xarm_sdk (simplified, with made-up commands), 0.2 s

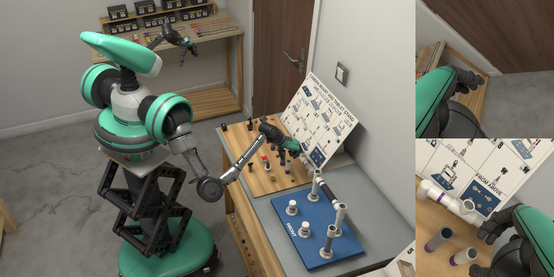R 383 -532 117, 1 -1 -100, 82 -58 1, 36, tips 15 21 124, 24 72 126, 6 72 125, -10 40 66, -22 39 60. L 533 157 308, 0 0 -100, -100 0 0, 96, tips 15 12 123, 21 -106 124, 4 -106 125, -13 -107 122, -28 -104 102. Base. Camera -707 -1075 1298, 55 51 -66, 63 -77 -7
right.set_servo_cartesian([383.4, -532.0, 116.8, 179.4, 0.3, 54.8])
right.set_gripper_position(320)
right.move_thumb(14.7, 21.2, 124.2)
right.move_index(23.7, 72.3, 125.6)
right.move_middle(5.9, 72.4, 125.4)
right.move_ring(-10.1, 40.2, 66.2)
right.move_little(-21.6, 39.1, 59.6)
left.set_servo_cartesian([533.1, 156.9, 307.6, 179.9, -0.1, -90.0])
left.set_gripper_position(850)
left.move_thumb(15.1, 12.0, 123.1)
left.move_index(21.1, -105.7, 124.2)
left.move_middle(4.0, -106.2, 125.3)
left.move_ring(-12.5, -106.9, 121.5)
left.move_little(-28.1, -104.4, 102.2)
base.move(0.0, 0.0, 0.0)

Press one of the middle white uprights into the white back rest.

right.set_servo_cartesian([386.9, -534.2, 95.5, 179.3, 0.2, 54.8])
right.set_gripper_position(321)
right.move_thumb(14.8, 21.1, 124.3)
right.move_index(24.0, 72.4, 125.0)
right.move_middle(5.9, 72.6, 125.5)
right.move_ring(-10.2, 40.3, 65.8)
right.move_little(-21.1, 39.3, 59.3)
left.set_servo_cartesian([533.1, 156.8, 307.4, 179.9, -0.1, -90.0])
base.move(0.0, 0.1, 0.0)
